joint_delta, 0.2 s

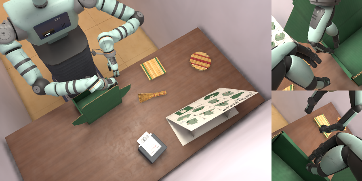R joints 67 11 -43 75 93 -88 -9, 497 110 888, 6 0 -100, -5 100 0, 7, tips 13 26 104, 18 45 106, 3 48 105. L joints 47 55 -38 135 76 -114 113, 439 155 926, 0 -14 -99, -100 -5 0, 33, tips 12 -16 104, 18 -62 105, 4 -62 105. Torso joints 226. Base. Camera 959 -75 2051, -29 23 -93, 56 83 3

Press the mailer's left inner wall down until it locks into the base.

R500491498490489511493493t500505500i500497499m500495500 L500500500500500500500501t500500500i500500500m500500500 B500500500
